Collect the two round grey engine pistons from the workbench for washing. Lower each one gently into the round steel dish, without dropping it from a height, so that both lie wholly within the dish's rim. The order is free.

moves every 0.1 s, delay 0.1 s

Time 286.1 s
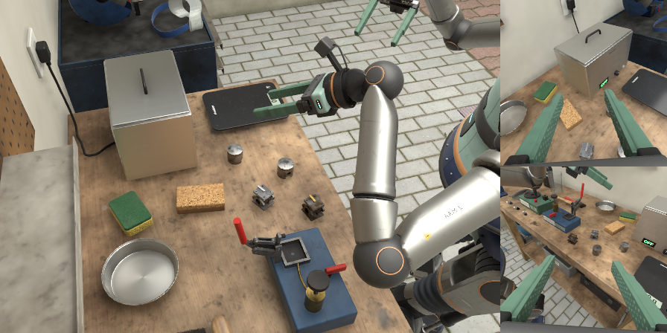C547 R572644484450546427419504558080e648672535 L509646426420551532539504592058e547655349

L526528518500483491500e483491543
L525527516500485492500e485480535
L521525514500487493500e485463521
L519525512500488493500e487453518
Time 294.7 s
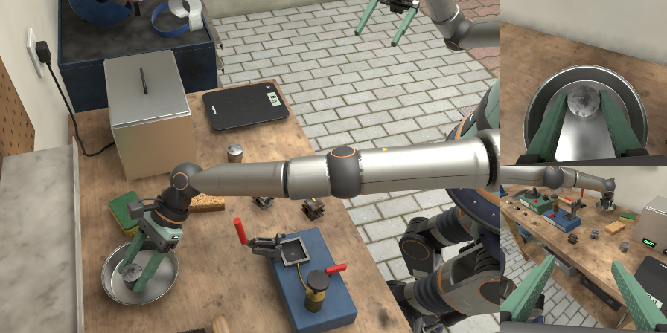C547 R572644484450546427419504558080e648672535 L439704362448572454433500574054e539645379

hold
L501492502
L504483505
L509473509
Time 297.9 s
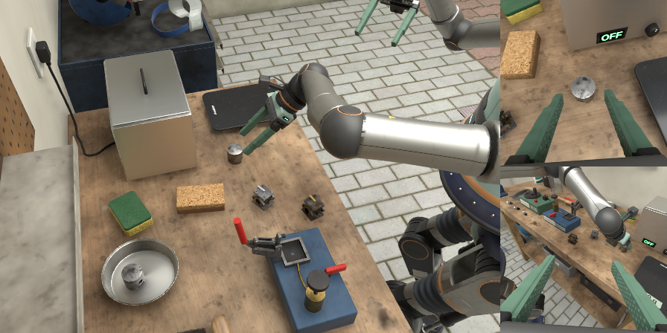C547 R572645484450546427419504558080e648672535 L494701453435575491486500599058e539633391

L483519498
L487514498
L492509499500501500500
L496504499
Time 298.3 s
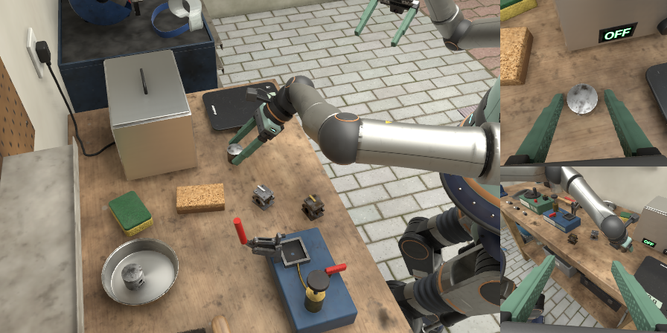C547 R572645484450546427419504558080e648672535 L489707452435575491487500599058e540637392

hold
hold
hold
L500500500500500500470
hold
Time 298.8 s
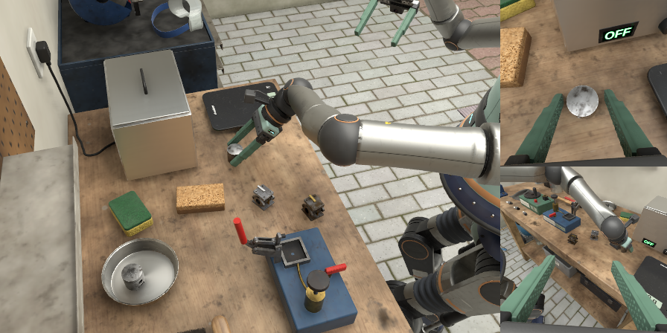C547 R572644484450546427419504558080e648672535 L488707452434575492487500599057e540637391

hold
hold
hold
hold
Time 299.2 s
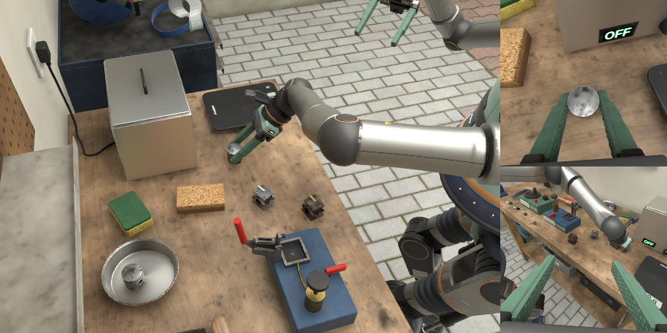C547 R572644484450546427419504558080e648672535 L488707452434575492487500599039e540637391

L500495500
L499485499500499500500
L496475491500497500500
L491469480500494500500
L486470469500492500500e497481481
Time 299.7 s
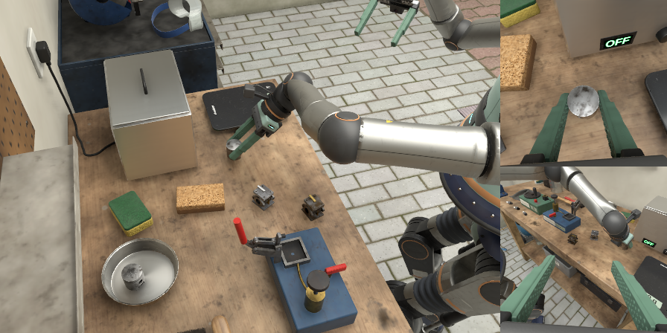C547 R572645484450546427419504558080e648672535 L487700449435575490484500599039e539632388

L481473460500490500500
L478479455500489500500
L477485452500489500500
L476489451500489501500
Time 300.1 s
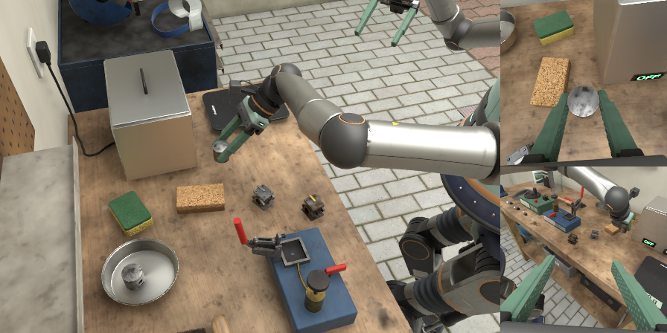C547 R572645484450546427419504558080e648672535 L478689432437575480470500595039e538627377

L476492450499489501500
L477496451499490500500
L477499451500490500500
L477501450500490501500e502501483
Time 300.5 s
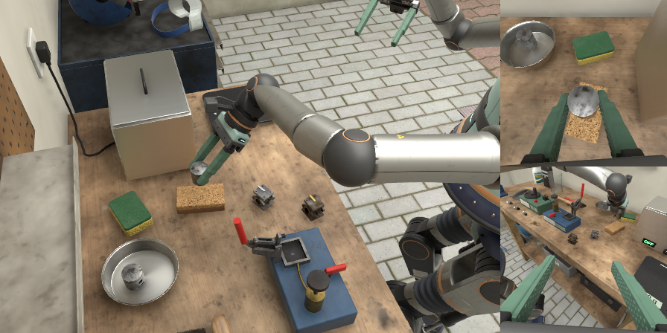C547 R572645484450546427419504558080e648672535 L468687410441575470455501589039e538627367

L477501450500491501500e502500485
L477502451500491501500e501503489
L477503451500491500500e502504491
L479505453500491500500
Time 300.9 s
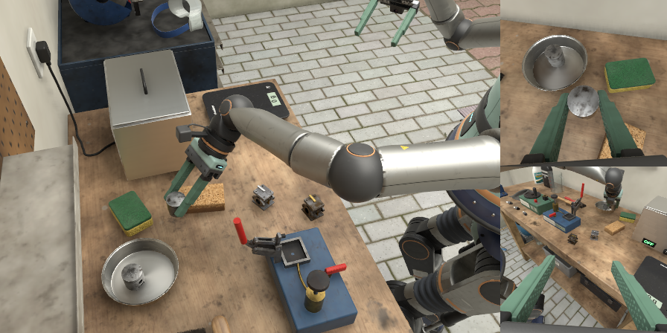C547 R572644484450546427419504558080e648671535 L457688389445574462443500582039e539628362

L481507457499492501500
L485509466499494501500
L489510476500496500500
L494509487500497500500
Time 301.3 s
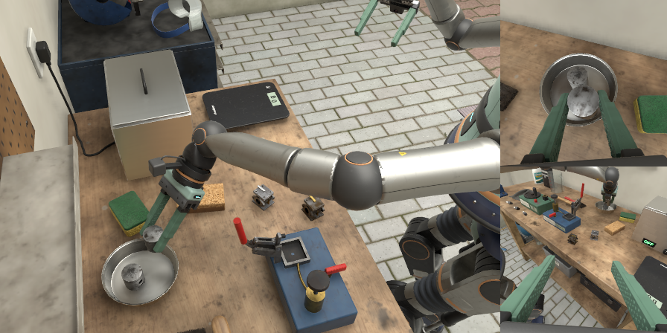C547 R572645484450546427419504558080e648671535 L449691372449574456434500575039e539632363

L498505496
L500501500
hold
hold
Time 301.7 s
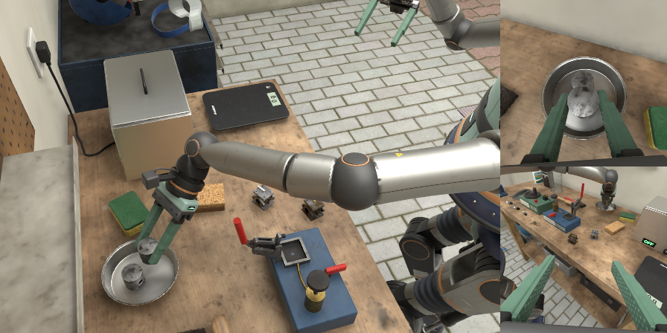C547 R572645484450546427419504558080e648671535 L448693370450574455433500574039e539633363

L501505501
L503511502
L502516502
L501518500
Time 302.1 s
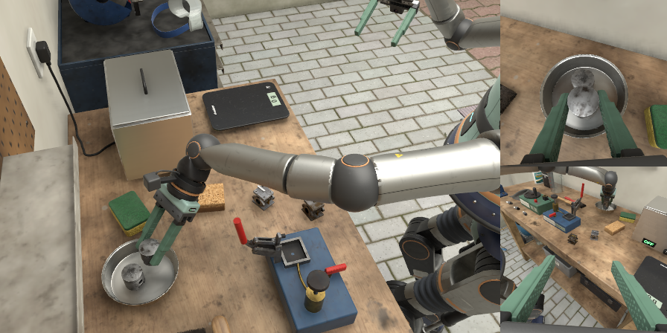C547 R572644484450546427419504558080e648671535 L449696371450574455433500574039e539634364

L500517500
L500513501500501500500
L500509501
L500506500
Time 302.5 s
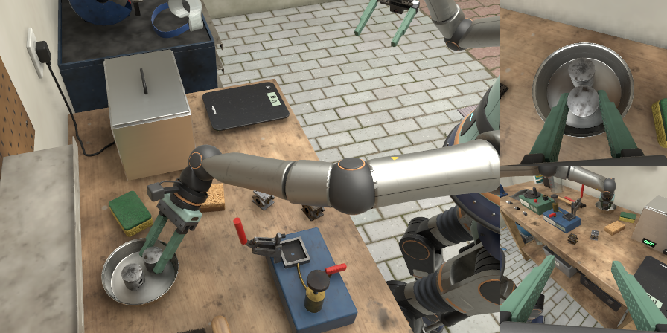C547 R572645484450546427419504558080e648671535 L449703371450574455433500575039e539637365

L500503500
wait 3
L500501500
L500503500
L500505500
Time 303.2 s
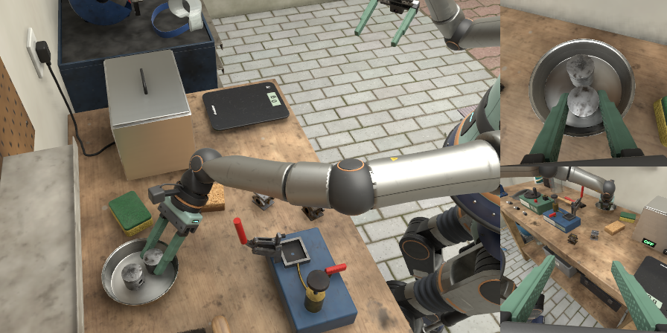C547 R573644484450546427419504558080e648671535 L449704371450574455433500575039e539638365

L500500500
hold
hold
hold
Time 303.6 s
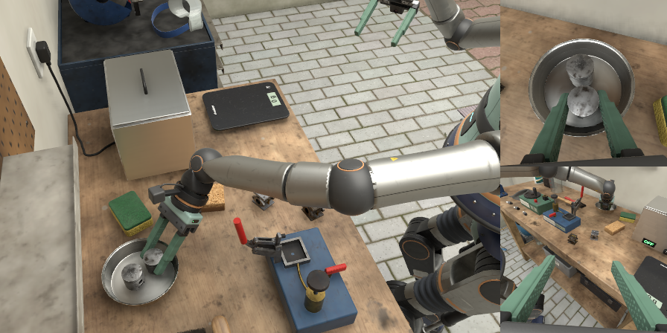C547 R572645484450546427419504558080e648671535 L449704371450574455433500575039e539638365

hold
hold
L500500500500500500519
hold
hold
